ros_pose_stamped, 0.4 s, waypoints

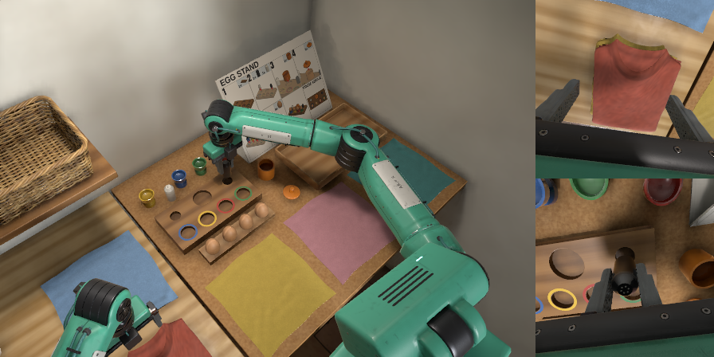R 758 -207 103, 0 0 -100, 0 -100 0, 29. L 477 281 169, -1 0 -100, 0 -100 0, 110. Base. Camera 90 266 1070, 44 -43 -79, -69 -72 1
right_pose: {position: {x: 0.7578, y: -0.2068, z: 0.1026}, orientation: {x: 1.000, y: -0.001, z: 0.002, w: 0.001}}
right_gripper: {position: 0.0288}
left_pose: {position: {x: 0.4772, y: 0.2805, z: 0.1691}, orientation: {x: -1.000, y: 0.000, z: 0.004, w: 0.002}}
left_gripper: {position: 0.1100}
base: {forward: 0.0000, left: 0.0000, turn_left: 0.000}

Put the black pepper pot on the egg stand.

right_pose: {position: {x: 0.7578, y: -0.2068, z: 0.0906}, orientation: {x: 1.000, y: 0.000, z: -0.001, w: 0.000}}
right_gripper: {position: 0.0220}
left_pose: {position: {x: 0.4775, y: 0.2812, z: 0.1687}, orientation: {x: -1.000, y: 0.000, z: 0.001, w: 0.000}}
